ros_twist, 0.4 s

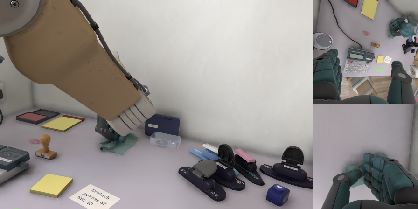R 562 -536 33, 7 -10 -99, 54 -83 12, 0, tips 0 -9 178, 43 4 183, 14 4 183, -14 4 183, -43 4 183. L 598 -119 270, -15 -40 -90, -40 -81 42, 156, tips 0 97 180, 43 -93 183, 14 -93 183, -14 -93 183, -43 -93 183. Camera -293 -282 426, 86 -43 -29, -43 -90 7

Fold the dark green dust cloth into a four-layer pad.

right_twist: {linear: {x: 0.002, y: -0.003, z: -0.014}, angular: {x: 0.00, y: 0.00, z: 0.00}}
right_gripper: {position: 0.000}
right_thumb: {thumb_x: 0.000, thumb_y: 0.000, thumb_z: 0.000}
right_index: {index_x: 0.000, index_y: 0.000, index_z: 0.000}
right_middle: {middle_x: 0.000, middle_y: 0.000, middle_z: 0.000}
right_ring: {ring_x: 0.000, ring_y: 0.000, ring_z: 0.000}
right_little: {little_x: 0.000, little_y: 0.000, little_z: 0.000}
left_twist: {linear: {x: 0.000, y: 0.000, z: 0.000}, angular: {x: 0.00, y: 0.00, z: 0.00}}
left_gripper: {position: 0.156}
left_thumb: {thumb_x: 0.000, thumb_y: 0.000, thumb_z: 0.000}
left_index: {index_x: 0.000, index_y: 0.000, index_z: 0.000}
left_middle: {middle_x: 0.000, middle_y: 0.000, middle_z: 0.000}
left_ring: {ring_x: 0.000, ring_y: 0.000, ring_z: 0.000}
left_little: {little_x: 0.000, little_y: 0.000, little_z: 0.000}
